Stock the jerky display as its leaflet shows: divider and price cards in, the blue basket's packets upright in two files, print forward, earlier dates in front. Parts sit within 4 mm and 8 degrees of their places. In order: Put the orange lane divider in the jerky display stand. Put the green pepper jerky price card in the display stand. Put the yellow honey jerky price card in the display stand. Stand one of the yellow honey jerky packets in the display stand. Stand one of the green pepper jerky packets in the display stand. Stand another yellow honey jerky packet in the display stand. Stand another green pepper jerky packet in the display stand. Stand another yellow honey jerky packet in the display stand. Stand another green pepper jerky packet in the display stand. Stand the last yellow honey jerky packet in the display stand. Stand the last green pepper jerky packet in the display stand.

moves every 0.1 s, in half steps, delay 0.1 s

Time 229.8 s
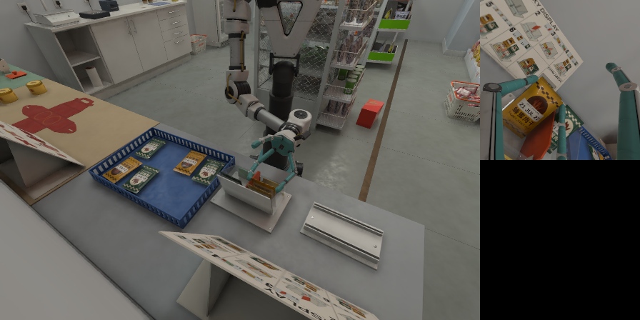C542 R512615358446506416420466549125t500441699i595555695m470523700e496613490

Rt500503500m502496500
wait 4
R502500501
hold
hold
hold
R501498503
R500496504
R500498504
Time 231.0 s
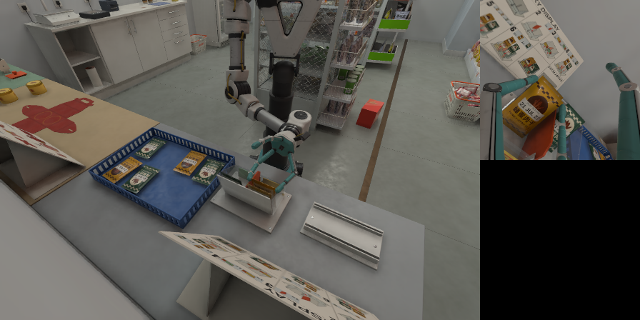C542 R512616359446506416420466549125t500441699i595555695m470523700e496613490

hold
R502500501
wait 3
Rt500496500m497502501
hold
Rt500496500
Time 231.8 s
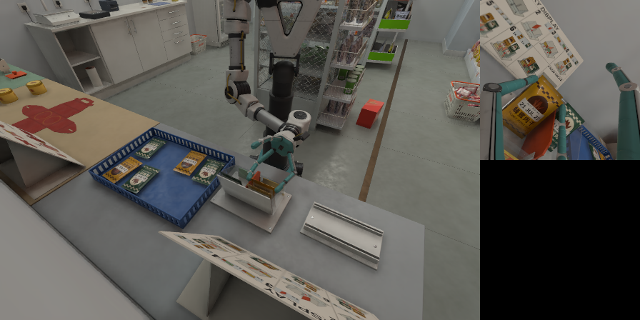C542 R512616359446506416420466549125t500440699i595555695m470524700e496613490

Rt500498500m498499499
Rm498498499
Rt500501500m498498499
Rt500501500m497499499
Rm497499499
hold
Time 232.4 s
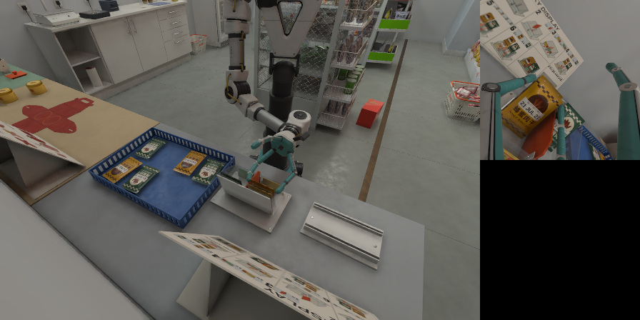C542 R512616359446506416420466549130t500437699i595555695m465523700e496613490

Rm497500500
hold
hold
R510488515
R519476530
R529460548
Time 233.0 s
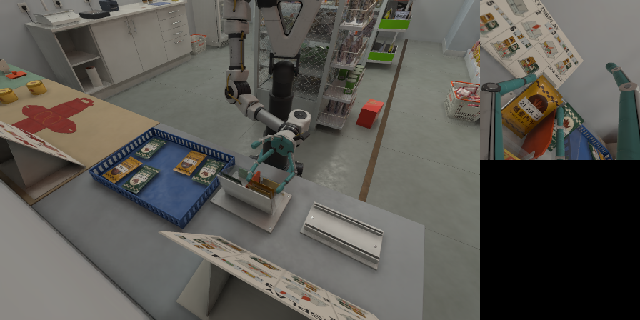C542 R512616360446506416420466549132t500437699i595555695m462522699e496613490

R525450559505500499500e504510533
R482452564519498492500e485512549
R430462563535496484500e464512560
R378472560549494476500e448508560
R355480555557492471500e442502542
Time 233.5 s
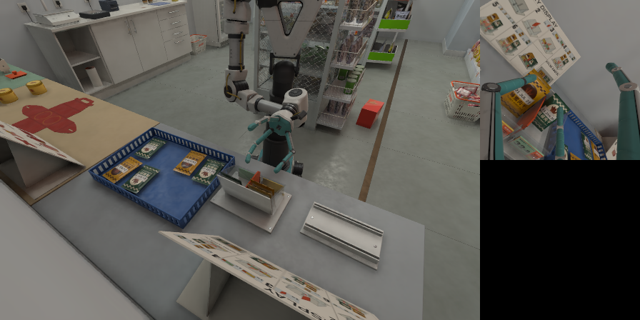C542 R508608372449521417417465542132t500437699i595555695m462522699e494616500

R346490550561492469500e438494514
R350502543563490468500e438488486
R360522535565490469500e440480464
R371544525566490467500e442476449
R386566515565490469500e444472441
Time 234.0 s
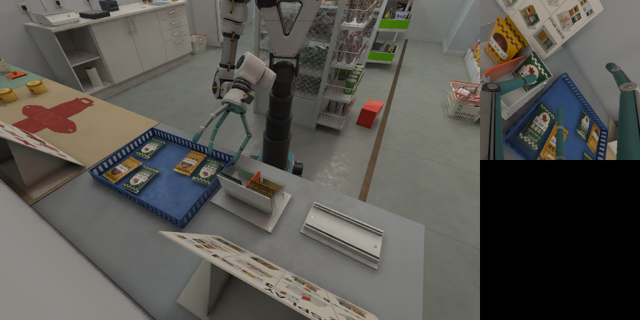C542 R476612383464566434407470521132t500437699i595555695m462522699e480615503

R400576508562492470500e451470438
R421570504552492475500e459472445
R442552503537494480500
R468530502522496487500
R487512502510500495500
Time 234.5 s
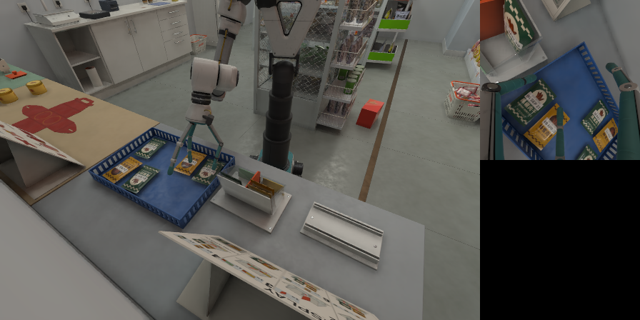C542 R458628386483591463401484505132t500437699i595555695m462522699e470609491

R499500502
hold
hold
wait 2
R500514493509500496500
R495530485521500492500
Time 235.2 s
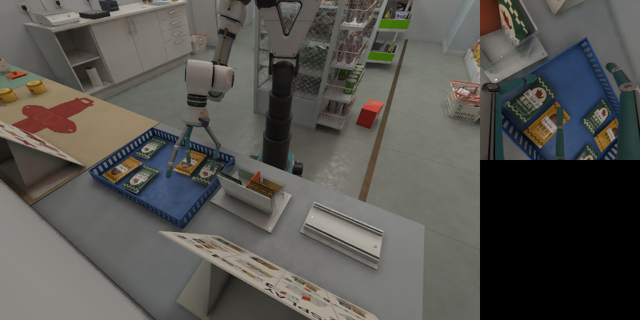C542 R458629386484593466401485505132t500437699i595555695m462522699e470608490

R491544476530500485500
R489546475533498485500
R494542483524498487500
R496536491516500493500
R501536498507500497500
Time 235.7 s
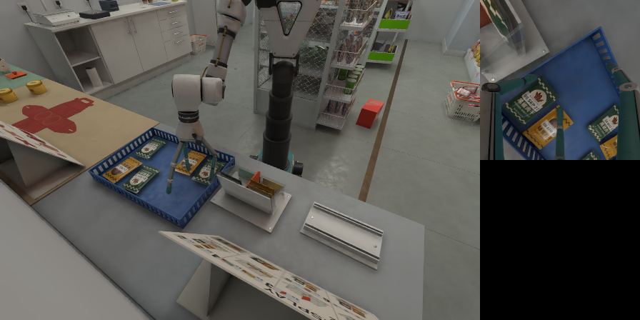C542 R456638383493598484400493503132t500437699i595555695m462522699e470603478

R502536501
R502536501
R502534501
R502522501
hold
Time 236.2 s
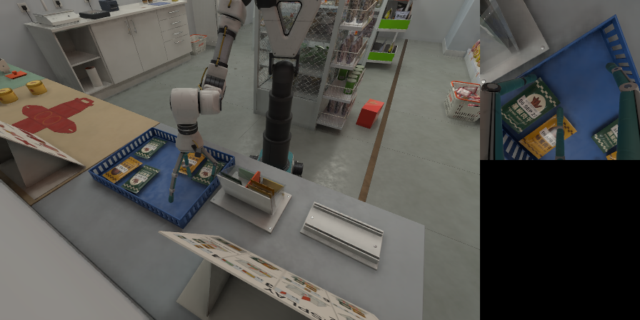C542 R456647383494599487400494502132t500437699i595555695m462522699e470603479

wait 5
R502496501
hold
hold
Rt500507500m509495500
hold
Rm509495500
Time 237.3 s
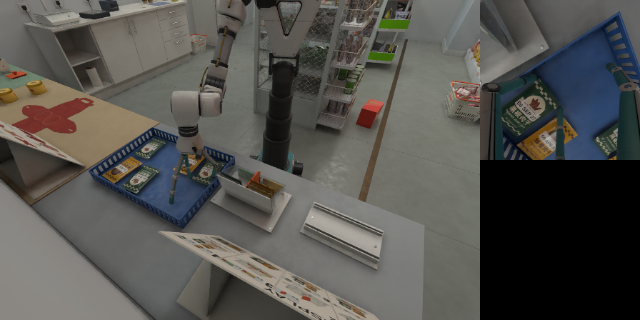C542 R456648383494599487400494502130t500439699i595555695m463522700e471604479

Rt500507501m509492500
Rt500510501m508489499
Rt500511501m508487498
Rt500514500m507485498
hold
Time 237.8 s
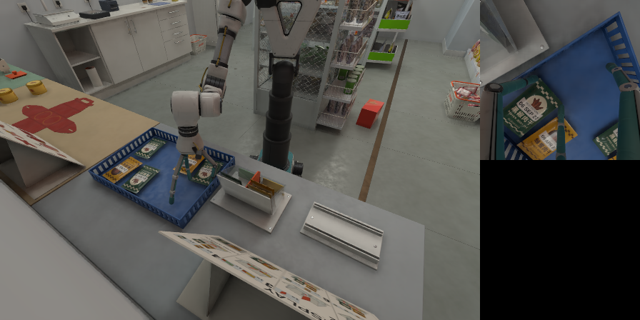C542 R456648383494599487400494502125t500441700i595555695m469521701e471604479

hold
R506484506490502505500
R509468512478502513500e494520548
R511454521465504519500
R512446526459506522500
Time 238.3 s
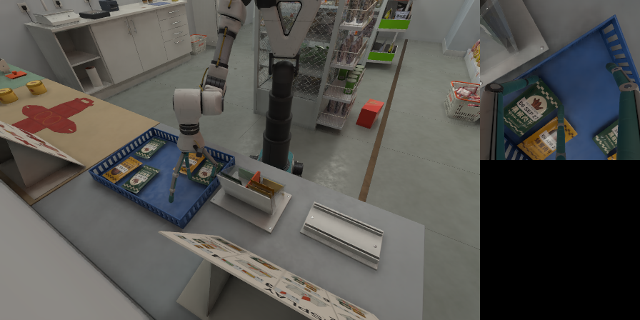C542 R456646383491598482400492504125t500442700i595555695m468521701e471605482

R513444529453506523500
R517442534452506525500
R523440544446506528500
R525438552441508532500e517524646
R531440561436510534500e523518663
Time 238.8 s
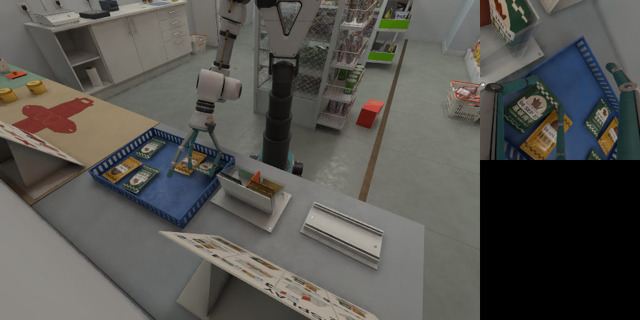C542 R457633387474583451403477513125t500442700i595555695m468521701e472613504

R532440563436510534500
R530430555439508531500
R524412538448506529500e529496599
R517388510455504524500e519498542
R516372484464504521500e513504489
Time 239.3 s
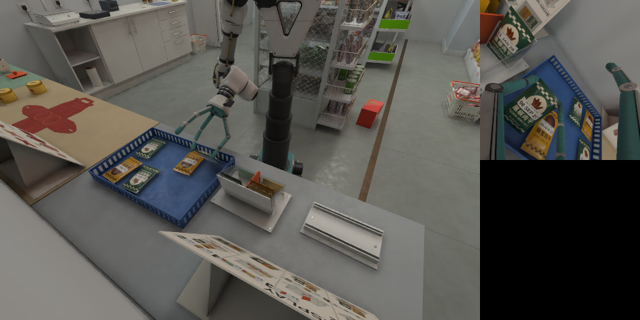C542 R462617397455547424411466532125t500442700i595555695m468521701e479615534

R526370460472504516500e522512441
R545380441477504512500e533514410
R573416425482502510500e550514397
R594452417486502508500e564510401
R609484416491500507500e570506411
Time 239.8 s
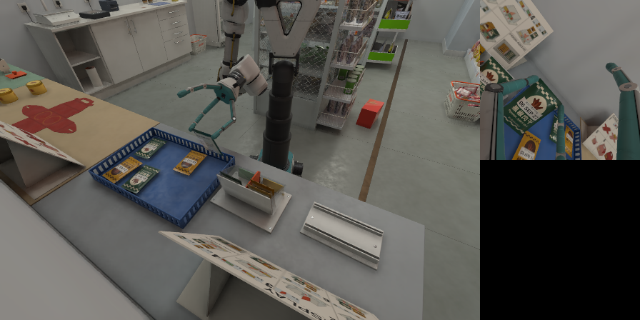C542 R468590388448524418417465542125t500442700i595555695m468521701e485617523

R609500423492500505500e567500424
R594506437e554498441
R572506454495500501500e537496457
R542502474e519496476
Re506498490
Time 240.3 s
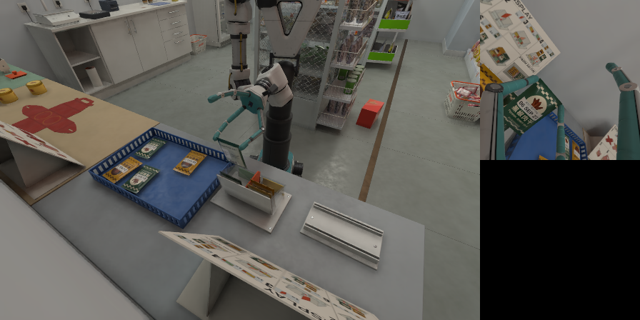C542 R489589373447518417418464545125t500442700i595555695m468521701e500617507

R505498499500498500500
hold
hold
R503522502494500506500
R505548503489500510500
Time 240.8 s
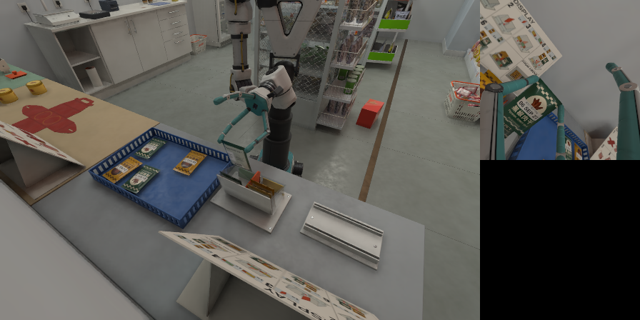C542 R491589371447518417418464545125t500442700i595555695m468521701e500617505

R505584503487500513500
R503598502487500511500e458502531
R502606501490500508500e457500521
R498594499491498507500e462498510
R498562499493498503500
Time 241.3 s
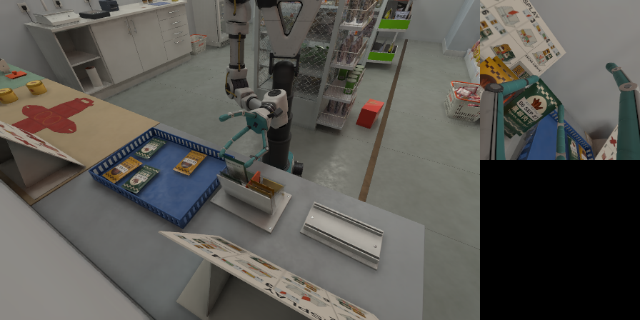C542 R491605371446507416421462548125t500442700i595555695m468521701e494618511

R498530499
hold
hold
hold
R504502505t500502500m502496500
R504510505t500501500m501498500
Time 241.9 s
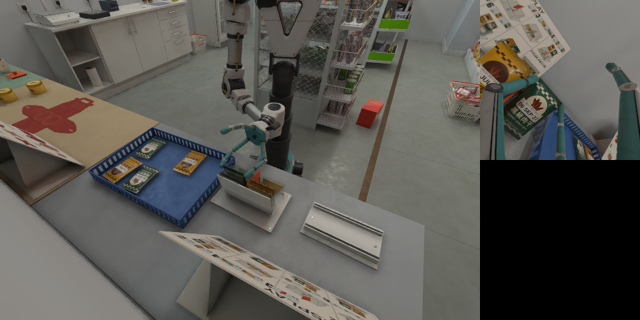C542 R491613371446504416421463549125t500442700i595555695m468521701e491617512

R505512508
R504510505m502497499
R504506505
hold
hold
